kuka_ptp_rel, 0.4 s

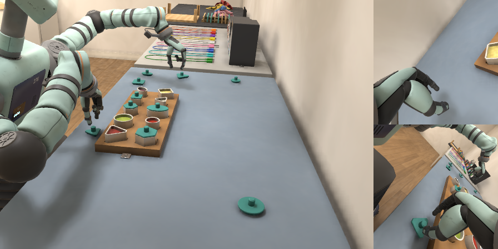R joints 90 64 -41 138 120 -83 39, 374 -52 50, 0 0 -100, 15 99 0, 16, tips 13 19 104, 13 60 105, 5 36 62. L joints 81 106 -47 106 119 -73 38, 559 392 96, 0 0 -100, -99 17 0, 17, tips 13 -19 105, 13 -60 106, 6 -37 63. Torso joints 98. Base. Camera 702 -926 463, -6 90 -42, 99 9 5

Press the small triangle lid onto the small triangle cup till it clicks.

R: GRIP(16.1)
L: PTP_REL {A1 -4.57, A2 2.95, A3 -1.96, A4 -13.21, A5 5.22, A6 2.87, A7 -13.05}
L: GRIP(16.8)
